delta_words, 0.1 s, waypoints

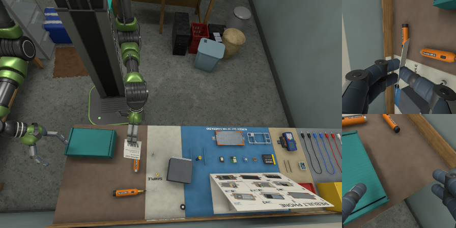R -412 803 146, 56 67 -49, -42 -28 -86, 95, tips 0 -57 145, 12 56 147, -12 55 147. L -79 758 198, -8 58 -81, 7 82 57, 0, tips 0 7 144, 12 -6 146, -12 -7 146. Base. Camera 958, 11 91 41, 99 -12 0

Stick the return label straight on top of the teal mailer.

R right 0 close 1t500500500i500500500m500499500 L left 145 down 11 away 25 ccw 4 tipleft 1t500496499i500505498m500505498 B500501500
